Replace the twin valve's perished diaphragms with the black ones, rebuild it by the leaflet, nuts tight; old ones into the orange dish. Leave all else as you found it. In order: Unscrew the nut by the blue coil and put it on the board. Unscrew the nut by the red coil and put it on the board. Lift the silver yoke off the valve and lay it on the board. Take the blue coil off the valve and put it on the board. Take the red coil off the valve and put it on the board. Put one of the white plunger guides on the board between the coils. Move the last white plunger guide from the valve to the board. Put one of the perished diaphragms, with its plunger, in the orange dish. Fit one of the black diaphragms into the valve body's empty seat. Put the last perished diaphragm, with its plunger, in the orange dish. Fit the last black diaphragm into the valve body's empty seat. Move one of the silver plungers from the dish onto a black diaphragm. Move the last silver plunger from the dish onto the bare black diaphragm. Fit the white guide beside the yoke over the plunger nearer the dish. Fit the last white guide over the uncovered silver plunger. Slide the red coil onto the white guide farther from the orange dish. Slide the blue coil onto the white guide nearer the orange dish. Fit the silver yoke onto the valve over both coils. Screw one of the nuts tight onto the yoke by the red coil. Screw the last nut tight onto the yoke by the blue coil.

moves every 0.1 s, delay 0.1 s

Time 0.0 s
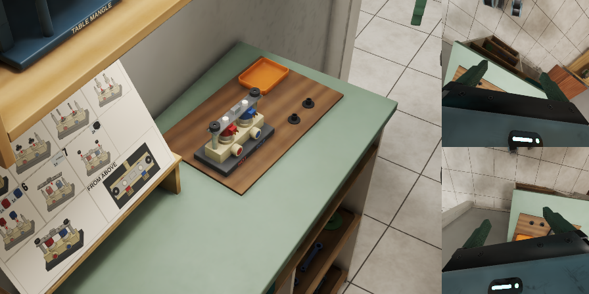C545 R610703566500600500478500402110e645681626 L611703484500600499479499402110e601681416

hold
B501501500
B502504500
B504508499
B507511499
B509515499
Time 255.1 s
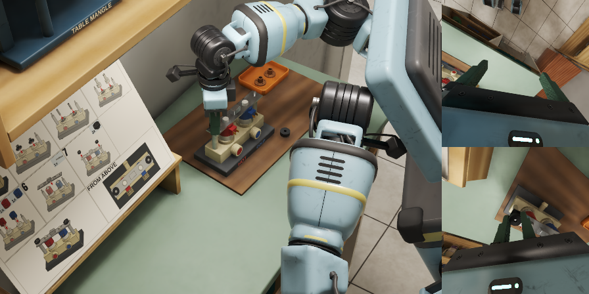C545 R496743511500600500492501600022e565695544 L544703418500600499474499403110e530681350

R500500500500500500507
hold
R500500500500485500500
R500500500500464500500
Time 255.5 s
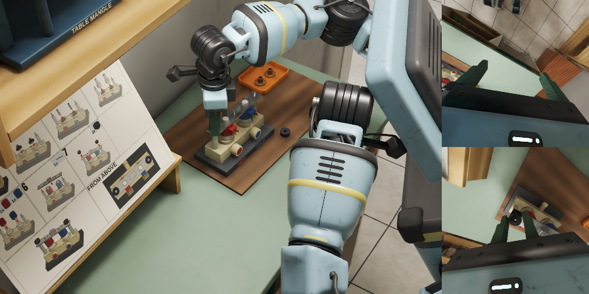C545 R496743511500600499492501600029e565695544 L544703418500600499474499403110e530681350

R500501501500450500500
R500500501500446500500
R500500500500445500500
R500500499500444500500e500502500
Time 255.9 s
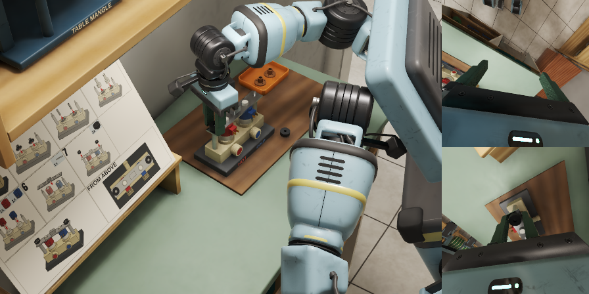C545 R496744511501600500433501574029e564697544 L544703418500600499474499403110e530681350

R500500500500445500500
R500499500499444500500
R500500500499444500500
R500500500500445501500
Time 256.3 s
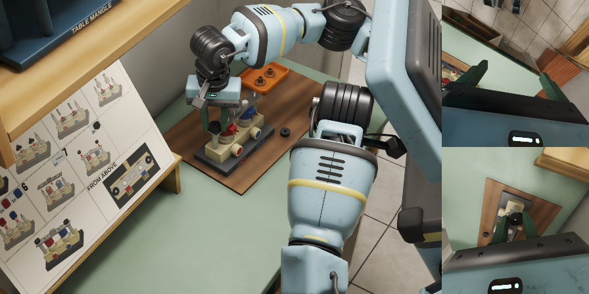C545 R496743511501600500400501500029e564698544 L544703417500600499474499403110e530681350

R500501500500444501500
R500501500500444500500e500501500
R500500500500445500500
R500499500500445500500
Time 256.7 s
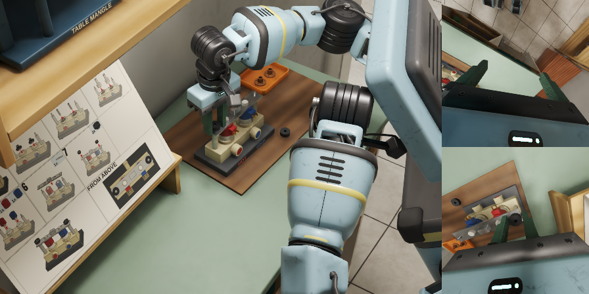C545 R496744511500600500433500426029e564700545 L544703418500600499474499403110e530681350

R500500500500444500500
R500500500500444500500
R500500499500457500500
R500500500500479500500
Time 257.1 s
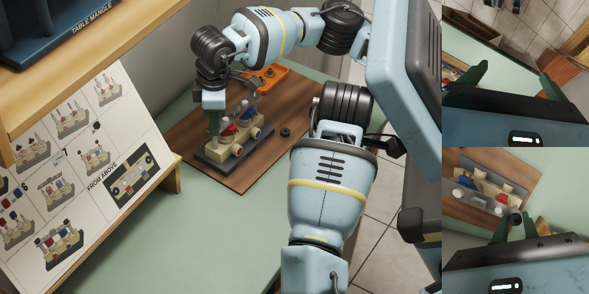C545 R496744511500600500510500400029e563702545 L544703418500600499474499403110e530681350

hold
hold
R500500500500500500490
hold
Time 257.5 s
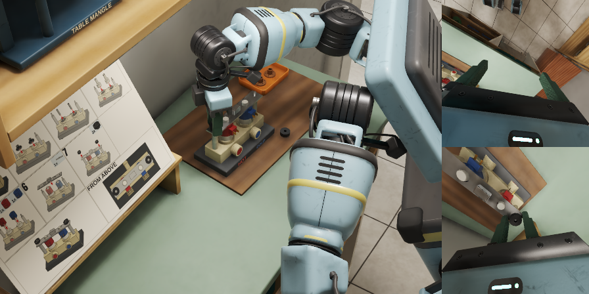C545 R496744511500600500528500404029e563702545 L544703418500600499474499403110e530681350

hold
hold
R500500500500513500500
R500500500500535500495e501495500
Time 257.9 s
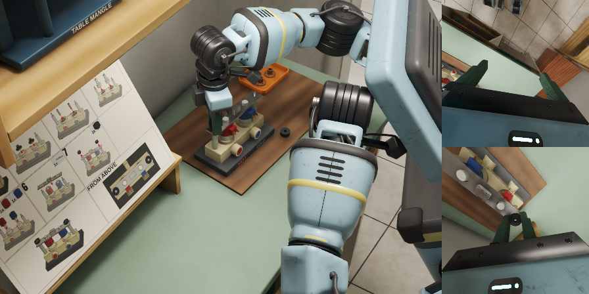C545 R496744511500600500521500402024e563702545 L544703418500600499474499403110e530681350

R500500500500550500500
R500500500500555499500
R500500500500556499500
R500500500501556500500
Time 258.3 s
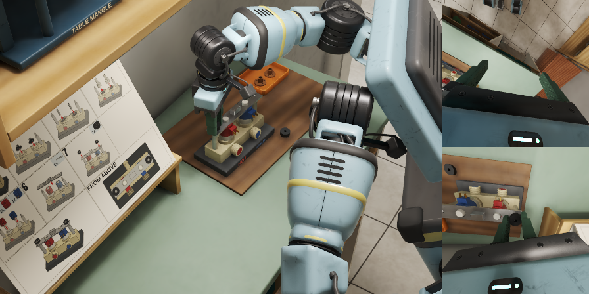C545 R496744511501600500455500411024e563701545 L544703418500600499474499403110e530681350

R500500500501555500500
R500500500501555500500e501494499
R500500500500556500500
R500500500500556499500
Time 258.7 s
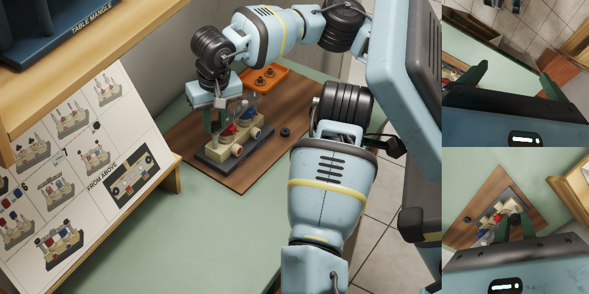C545 R496744511500600500404500473024e564699545 L544703418500600499474499403110e530681350

R500500501500556499500
R500500501501556500500
R500501500501556500500e501495499
R500501500500556499500
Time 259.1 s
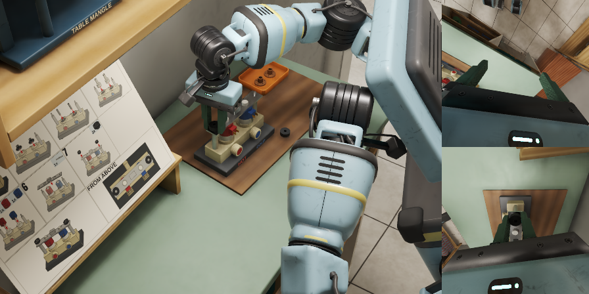C545 R496744511500600500416500554024e564698545 L544703417500600499474499403110e530681350

R500501500500555499500
R500501500501555500500
R501501500501544500500e501494499
R501501500500522500500
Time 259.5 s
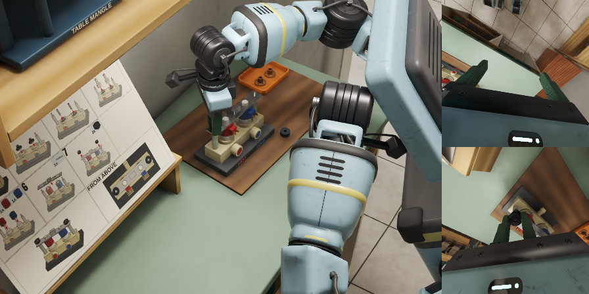C545 R496744511500600500487500599023e564695544 L544703418500600499474499403110e530681350

hold
hold
R501500500500499499510
R501500500500499499506
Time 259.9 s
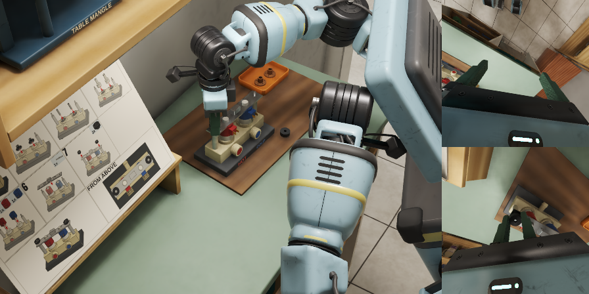C545 R496744511501600500492500600024e564695544 L544703418500600499474499403110e530681350

hold
hold
R499500500500497500500
R499500500500479501500
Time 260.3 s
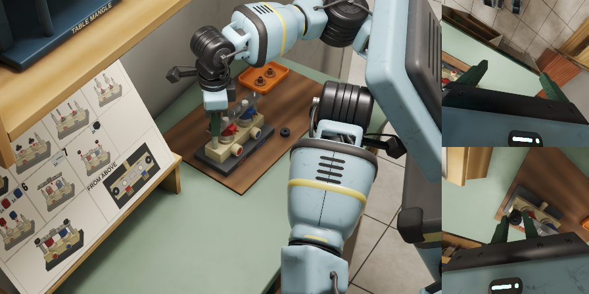C545 R496744511501600500491500600029e564695544 L544703418500600499474499403110e530681350

R500500500500461501500
R501500501500453500500
R500500500500450500500
R499500500499450500500
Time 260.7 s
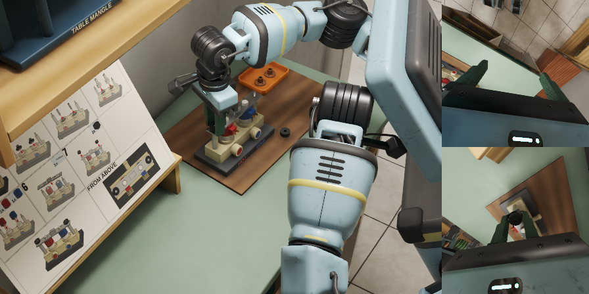C545 R496744511500600500439500579029e564697544 L544703418500600499474499403110e530681350

R500500500499451500500e499501500
R500500500500451500500
R500499500500450500500
R500500500500451500500
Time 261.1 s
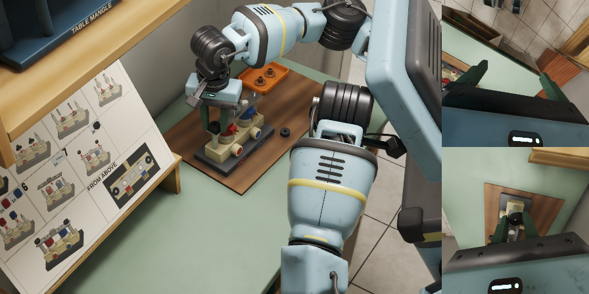C545 R496744511501600500401501516029e564698545 L544703418500600499474499403110e530681350

R500500500499450500500
R500500500500450500500
R500500500500451500500
R500500499500450500500e501499500
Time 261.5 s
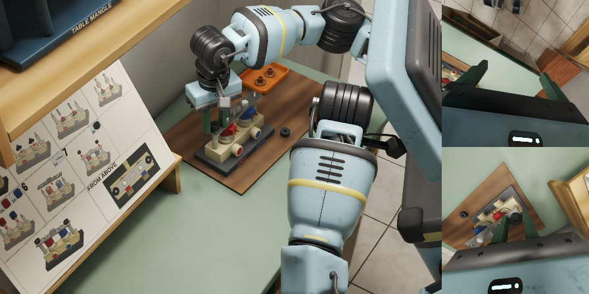C545 R496744511501600500416501445029e564700545 L544703418500600499474499403110e530681350

R500500500499450500500
R500499500499450500500
R500500500500450500500
R500500500500450501500
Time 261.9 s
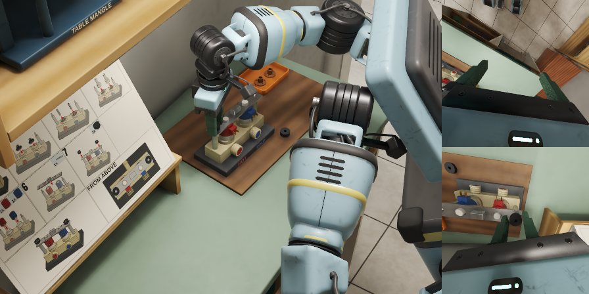C545 R496743511501600500476500403029e563700545 L544703418500600499474499403110e530681350

R500500500500454500500
R500500500500471500500
R500500500500490500500
hold
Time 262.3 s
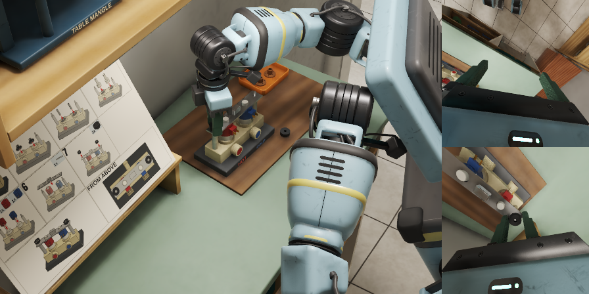C545 R496744511501600500529500404029e563702545 L544703418500600499474499403110e530681350

R500500500500500500484
hold
hold
hold
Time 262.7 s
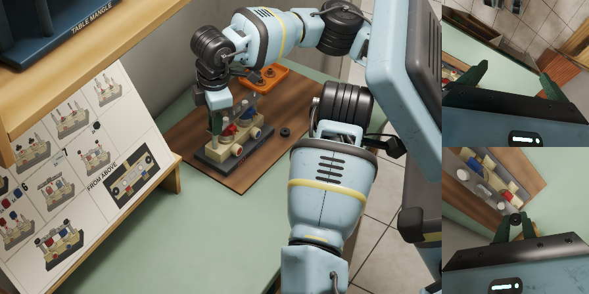C545 R496743511501600500530500405024e563702545 L544703418500600499474499403110e530681350

R500500500500504500500
R500500500500520500500
R500500500500538500500
R500500500500547500500
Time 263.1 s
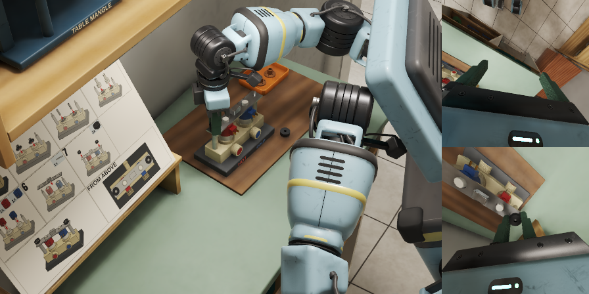C545 R496744511501600500509500400024e563702545 L544703418500600499474499403110e530681350

R500500500500547500500e500493499
R500500500500548500500
R500500500501548499500
R500500500501548499500
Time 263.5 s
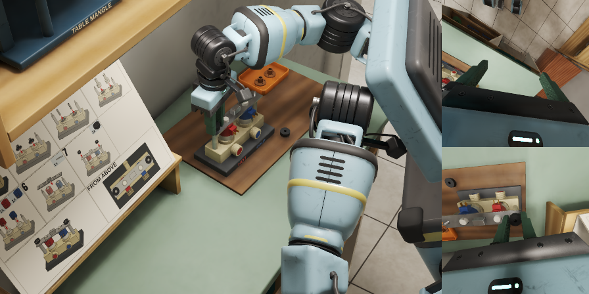C545 R496744511500600500442500419024e564700545 L544703418500600499474499403110e530681350

R500501500500548499500
R500501501501547499500
R500501501501546499500
R500501501501535499500
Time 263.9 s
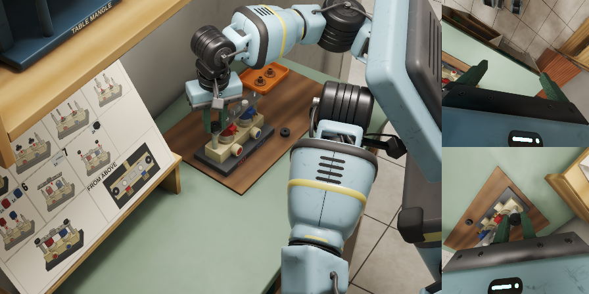C545 R496744511500600500403500476024e564699545 L544703417500600499474499403110e530681350

R500501501500524499500
R500501501500519499500
R500501501500518499500
R500501501500513499500
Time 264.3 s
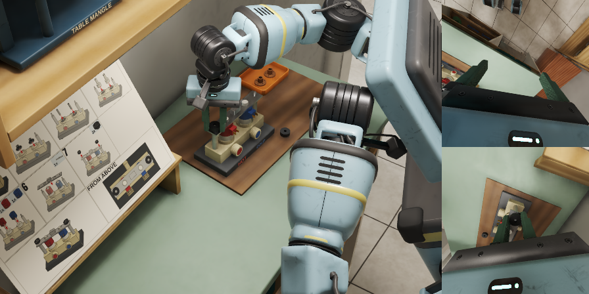C545 R496744511500600500401500512024e564699545 L544703417500600499474499403110e530681350

R500501501500509499500
R500501501501507500500
R500501501501507500500
R500501500500507500500
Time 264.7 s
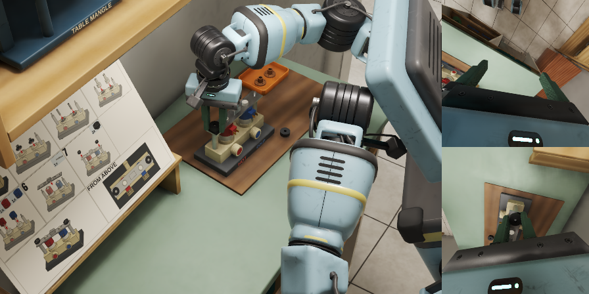C545 R496744511500600500403500524024e564699545 L544703417500600499474499403110e530681350

R500501500500507500500
R500501500500506500500
R500501500500506500500e501497500
R500501500500507500500
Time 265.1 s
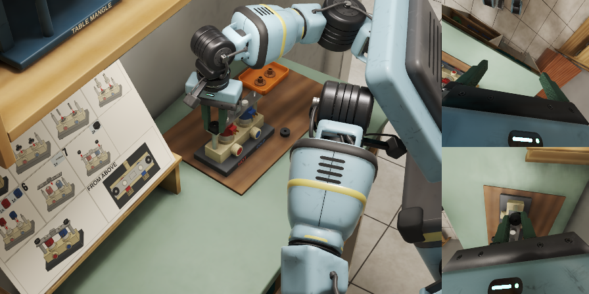C545 R496744511500600500405500533024e564699545 L544703418500600499474499403110e530681350

R500501500500507500500
R500500500500506500500
R500500500500507499500
R500500500500511499500
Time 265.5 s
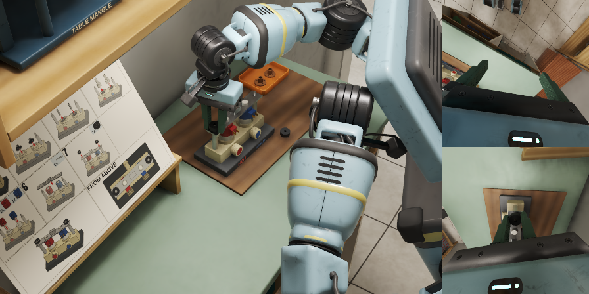C545 R496744511500600500409500541023e564698545 L544703418500600499474499403110e530681350

R500500499500515500500
R500500500500517500500
R500500500500517500500
R500500500500517500500
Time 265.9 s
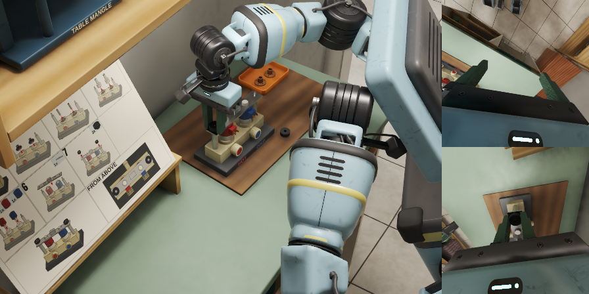C545 R496744511501600500420501560022e564697544 L544703418500600499474499403110e530681350

R500500500500518500500
R500500500500514500500
R500500500500495500500
hold
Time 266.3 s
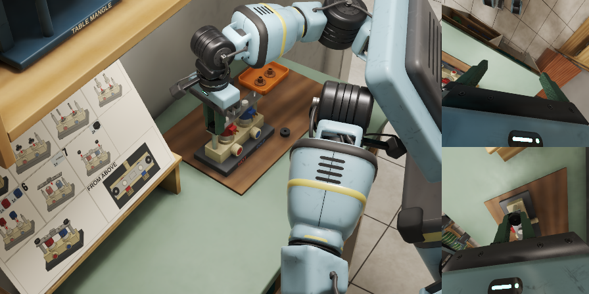C545 R496744511500600500432500573022e564697545 L544703418500600499474499403110e530681350

hold
hold
hold
R500500500500499500510
hold
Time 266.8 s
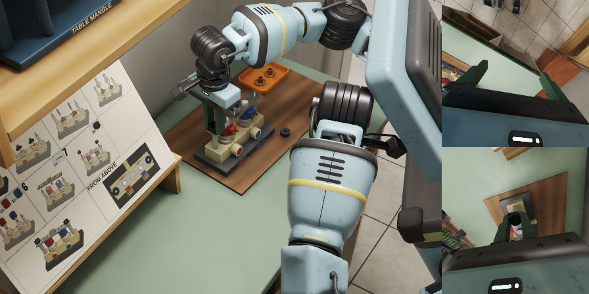C545 R496744511500600500428500569026e564697545 L544703418500600499474499403110e530681350

hold
R500500500500499500500
R500499500500496500500
R500496500500490500500
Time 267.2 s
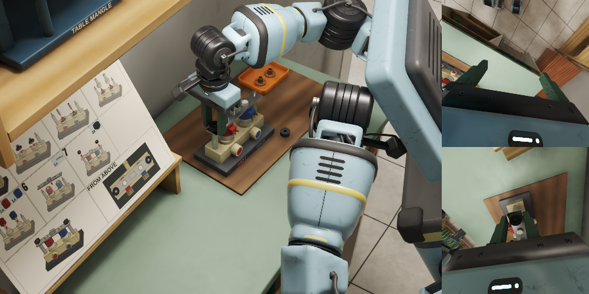C545 R496744511500600500426500568032e564697545 L544703418500600499474499403110e530681350

R501492500500485500500
R502487501500482500500
R504483503500481500500
R509480506500482500500
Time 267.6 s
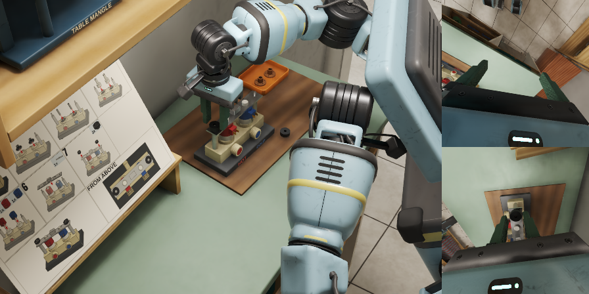C545 R497739511500600500413500549032e564696544 L544703418500600499474499403110e530681350

R515479509500482500500
R522483513500482500500
R527491517500482500500
R530498519500482500500
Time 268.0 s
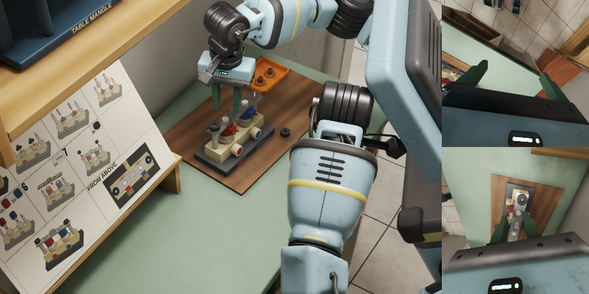C545 R504732515500600500403500524032e569693549 L544703417500600499474499403110e530681350

R530504518500482499500
R530510517500482499500
R529514517499482499500e525506524
R527516516499482499500e524509522
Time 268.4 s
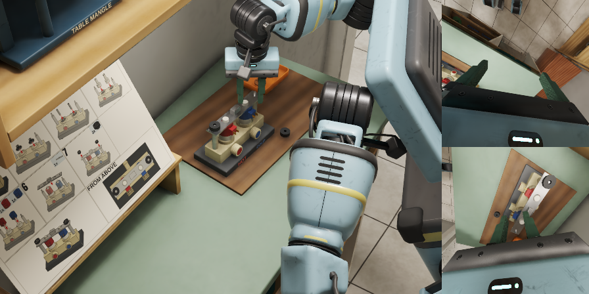C545 R518734523500600500400500496032e579696561 L544703417500600499474499403110e530681350

R526518515500482500500e523512520
R524522515500482500500
R522525514500482499500
R520526512500483499500
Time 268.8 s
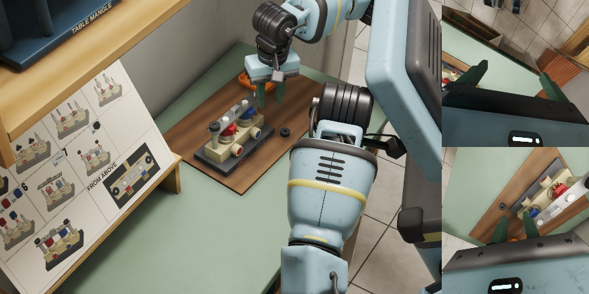C545 R528743530500600500405500469032e590701571 L544703418500600499474499403110e530681350

R519528511500482500500
R516530509500482500500
R512529507500482500500
R508528505500482500500
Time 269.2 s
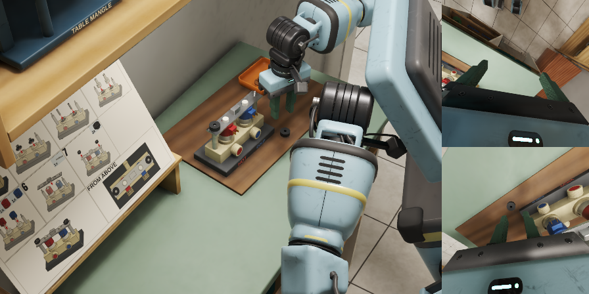C545 R536755534500600500417500445032e598707576 L544703418500600499474499403110e530681350

R505524503500482500500e507507504
R503520501500482500500
R501514501500485500500
R501511501
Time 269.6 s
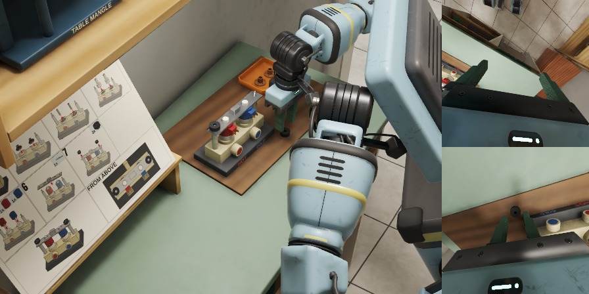C545 R538765535500600500435500424032e601711578 L544703418500600499474499403110e530681350

R500507500500498500500
R500504500
hold
R500500500
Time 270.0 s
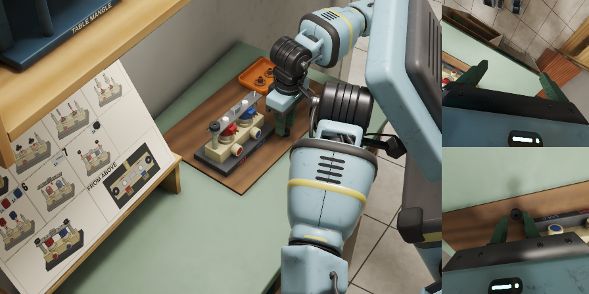C545 R538768535500600500438501422032e601713578 L544703418500600499474499403110e530681350

hold
R500500499
R501501498
R501503497
R500507498
R500508500
